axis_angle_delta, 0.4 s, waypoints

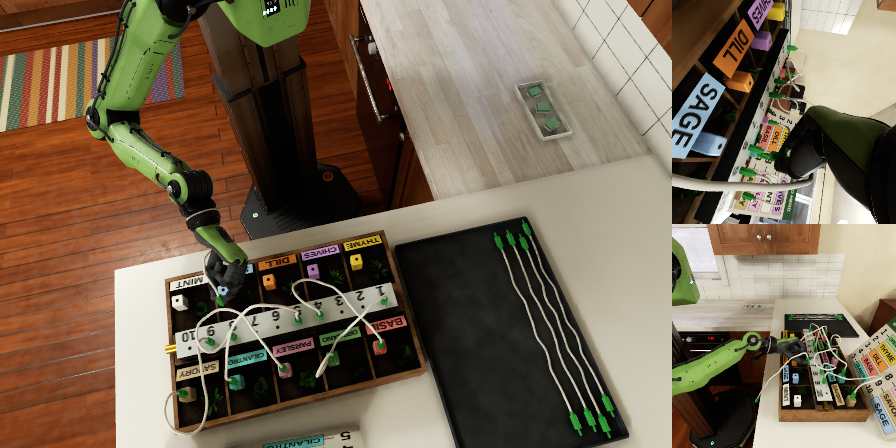R 513 -379 1098, 61 -66 -44, 74 67 3, 0, tips 15 37 124, 16 59 125, 7 45 62, -10 43 55. Base. Camera 852 -293 1934, -38 21 -90, 52 85 -2

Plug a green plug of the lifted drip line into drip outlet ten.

position: 1.2 -6.3 0.1; rotation: 0.47 0.13 -0.87 27.9; gripper: 0.0; thumb: 0.2 1.8 -0.7; index: 0.3 -1.8 -0.7; middle: 0.0 0.0 0.0; ring: 0.0 0.0 0.0
base: 0.0 0.0 0.0
